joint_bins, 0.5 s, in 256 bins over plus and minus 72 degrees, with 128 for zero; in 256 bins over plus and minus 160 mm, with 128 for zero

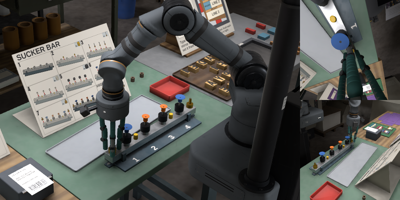R joints 49 -95 46 96 -12 45 108, 441 173 64, 0 -1 -100, -96 -29 0, 34. Torso joints 825. Camera -469 1064 1046, 55 -64 -53, -74 -67 5

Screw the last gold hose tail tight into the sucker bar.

123 133 125 133 129 125 23 68 126
